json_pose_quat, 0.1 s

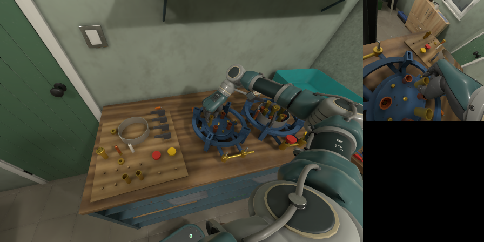R 445 -368 102, 0 2 -100, -1 100 2, 5, tips 15 32 124, 16 60 125, 7 45 63, -10 43 56, -22 42 51. Base. Head -28 48. Camera 122 -43 583, 59 -31 -75, -47 -88 0
{"arm": {"position": [0.445, -0.368, 0.102], "rotation": [0.000, -0.007, 1.000, 0.010], "gripper": 0.005, "thumb": [0.015, 0.032, 0.124], "index": [0.016, 0.060, 0.125], "middle": [0.007, 0.045, 0.063], "ring": [-0.010, 0.043, 0.056], "little": [-0.022, 0.042, 0.051]}, "base": [0.000, 0.000, 0.000], "head": [-0.488, 0.838]}

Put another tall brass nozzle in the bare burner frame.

{"arm": {"position": [0.445, -0.367, 0.096], "rotation": [0.000, -0.007, 1.000, 0.009], "gripper": 0.000, "thumb": [0.019, 0.062, 0.110], "index": [0.022, 0.027, 0.109], "ring": [-0.010, 0.042, 0.056], "little": [-0.021, 0.041, 0.051]}}
